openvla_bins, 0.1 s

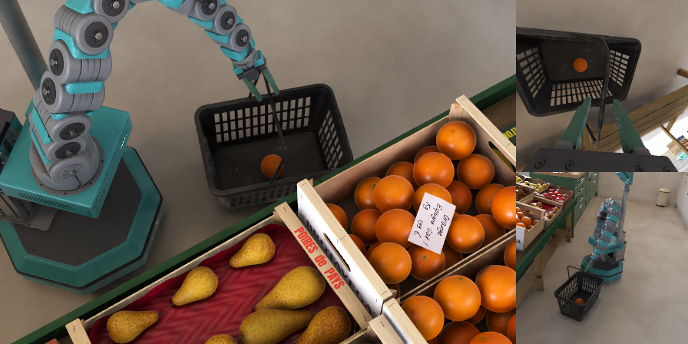R 25 -215 1910, 40 55 74, 91 -33 -25, 40. Camera 2066, 2 -41 -91

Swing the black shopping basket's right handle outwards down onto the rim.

124 130 128 126 128 128 30
